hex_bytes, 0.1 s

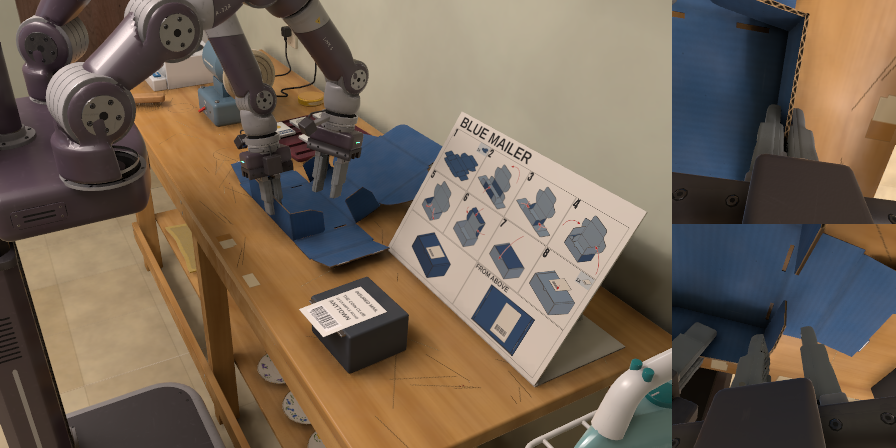R -16 618 1159, -17 97 -17, 85 5 -53, 30. L -127 681 1193, 13 97 -21, -88 1 -47, 8. Base. Camera 724, 0 52 86, 100 0 0

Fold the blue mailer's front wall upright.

8298227E27E5822731405800800800800800800F08800800800
